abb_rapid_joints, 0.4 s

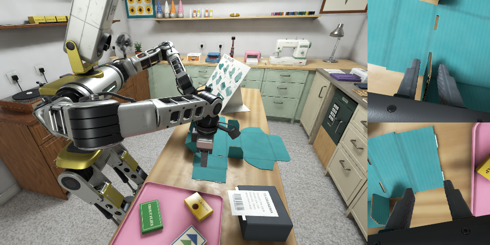R joints 111 38 -114 91 -70 76 -127, 485 -179 91, -2 8 -100, -11 -99 -8, 44. L joints 111 41 -120 115 -108 59 -106, 484 151 57, 43 -4 -90, -11 -99 0, 27. Torso joints 377. Base. Camera 465 -660 514, -9 86 -51, 100 9 -2
T_ROB_R: MoveAbsJ [110.5,38.0,-114.4,90.6,-70.0,76.2,-127.3], vmax, fine, tool0;
T_ROB_R: g_MoveTo 44.1;
T_ROB_L: MoveAbsJ [110.9,40.7,-120.3,114.5,-108.4,59.2,-106.4], vmax, fine, tool0;
T_ROB_L: g_MoveTo 26.5;
Set_torso [376.6];
Set_base [0.0,0.0,0.0];

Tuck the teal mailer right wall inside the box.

T_ROB_R: MoveAbsJ [110.1,39.4,-114.8,91.5,-71.6,74.6,-127.6], vmax, fine, tool0;
T_ROB_L: MoveAbsJ [105.5,38.5,-106.1,100.0,-85.1,74.0,-125.9], vmax, fine, tool0;
T_ROB_L: g_MoveTo 26.2;
Set_base [-0.1,0.0,0.0];
